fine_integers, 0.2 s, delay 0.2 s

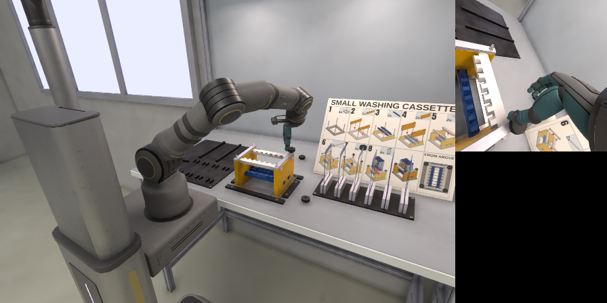R 491 -203 127, -1 0 -100, 85 53 0, 53, tips 25 3 104, 18 68 106, 4 68 105. Base. Camera -356 -546 502, 74 55 -40, 56 -82 -8
49119,-20299,12676,-15212,-27404,-17,5252,2473,310,10376,1778,6798,10555,379,6845,10500,0,0,0

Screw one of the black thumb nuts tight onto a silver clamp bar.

48465,-22350,12668,-15169,-27517,10,3936,1007,1650,10390,1809,6813,10555,350,6881,10565,15,-9,-1
